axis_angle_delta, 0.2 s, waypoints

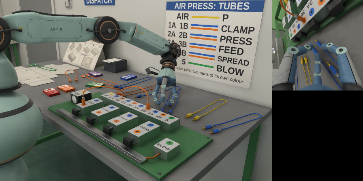R 442 -366 30, -68 -23 -69, 65 23 -72, 26, tips 0 -21 147, 18 11 146, -18 11 146. Base. Camera -382 -778 406, 78 52 -34, 55 -83 0

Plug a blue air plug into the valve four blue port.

position: -1.7 -0.4 -2.2; rotation: -0.62 -0.76 0.20 0.4; gripper: 2.6; thumb: 0.0 0.2 -0.1; index: -0.1 -0.1 0.0; middle: 0.0 0.0 0.0
base: 0.0 0.0 0.0
